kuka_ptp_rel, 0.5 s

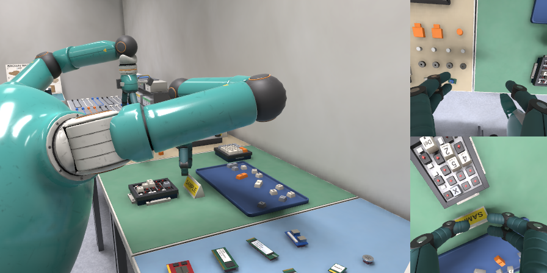R joints 121 66 -77 123 97 -82 41, 434 -103 55, 6 6 -100, 72 68 8, 26, tips 0 -22 130, 12 21 130, -12 21 131. L joints 130 75 -73 108 -69 99 -49, 473 186 172, 1 0 -100, -41 -91 0, 97, tips 0 58 145, 12 -57 146, -12 -57 147. Torso joints 342. Base. Camera -238 -799 417, 71 65 -26, 67 -74 -3

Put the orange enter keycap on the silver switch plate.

R: PTP_REL {A1 0.89, A2 -0.75, A3 -3.64, A4 -14.66, A5 0.85, A6 -2.68, A7 40.07}
R: GRIP(26.9)
L: PTP_REL {A1 -0.12, A2 -0.03, A3 -0.05, A4 0.02, A5 -0.06, A6 -0.10, A7 -0.02}
L: GRIP(97.8)
